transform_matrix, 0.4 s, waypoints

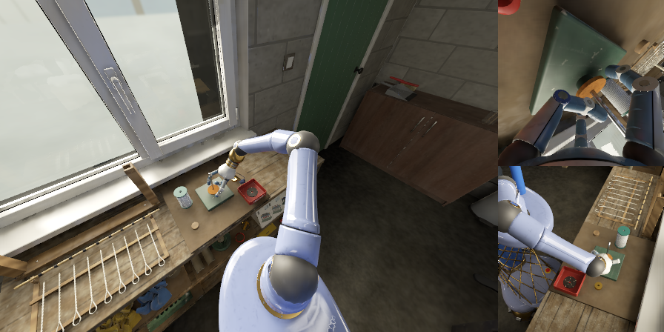R 535 119 44, -17 60 -78, -21 76 62, 68, tips 0 28 102, 42 24 147, -42 25 147. Base. Camera 16 125 743, 64 -22 -73, -32 -95 0
matrix: -0.962 -0.214 -0.168 0.535 -0.272 0.755 0.597 0.119 0.000 0.620 -0.785 0.044; gripper: 0.068; thumb: 0.000 0.028 0.102; index: 0.042 0.024 0.147; middle: -0.042 0.025 0.147
base: 0.000 0.000 0.000

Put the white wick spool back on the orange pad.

matrix: -0.956 -0.238 -0.169 0.542 -0.292 0.770 0.567 0.095 -0.005 0.592 -0.806 0.103; index: 0.042 0.024 0.146
